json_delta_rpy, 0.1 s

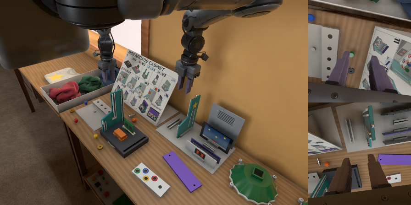R 496 -131 272, 0 0 -100, -1 -100 0, 32. L 403 333 141, 0 -1 -100, 100 0 0, 38. Base. Camera -122 -534 728, 58 55 -60, 71 -70 6

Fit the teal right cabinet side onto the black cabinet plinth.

{"right": {"position": {"x": 10.1, "y": -9.5, "z": -4.7}}}
